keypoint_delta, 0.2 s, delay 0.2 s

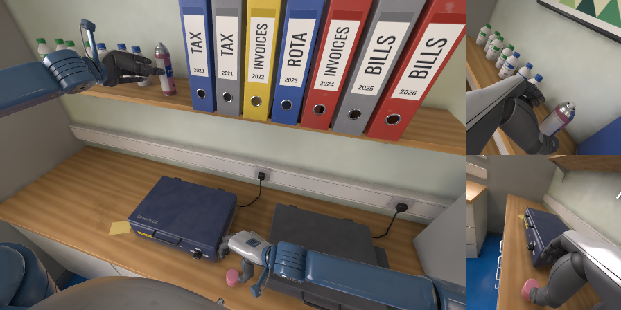R 0 780 317, -27 96 -4, -60 -14 79, 79, tips 21 16 176, 30 116 178, 5 116 178, -18 117 173, -39 120 155. L -288 216 760, 74 32 59, 62 1 -78, 95, tips 21 -8 176, 30 -125 178, 6 -124 178, -18 -125 173, -39 -127 155. Head 24 39. Camera 923, 0 63 77, 100 0 0

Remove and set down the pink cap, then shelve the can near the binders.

R500500500503501497498500504t500501500i500499500m500500500r500500500l500500500 L452492463503499496499499503t500501500i500500500m500499500r500499500l500498500
